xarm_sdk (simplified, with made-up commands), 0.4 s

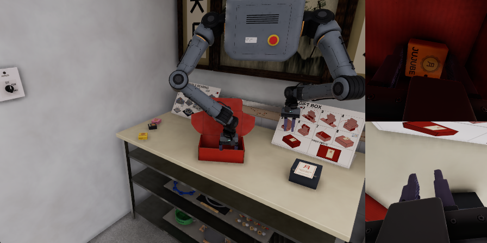R 96 -201 945, -11 -4 -99, -10 -99 5, 27. L -73 113 828, 13 2 -99, 16 -99 0, 72. Base. Camera -1285 -37 1533, 87 30 -39, 32 -95 -2
right.set_servo_cartesian([95.5, -200.5, 944.9, 177.1, 6.1, -6.1])
right.set_gripper_position(245)
left.set_servo_cartesian([-72.7, 112.6, 827.7, 179.9, -7.8, 9.2])
left.set_gripper_position(647)
base.move(0.0, 0.0, 0.0)

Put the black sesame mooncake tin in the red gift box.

right.set_servo_cartesian([95.2, -200.4, 944.8, 177.1, 6.1, -6.1])
left.set_servo_cartesian([-81.6, 121.8, 918.0, 179.8, -8.1, 9.2])
left.set_gripper_position(746)
base.move(0.0, 0.1, 0.0)
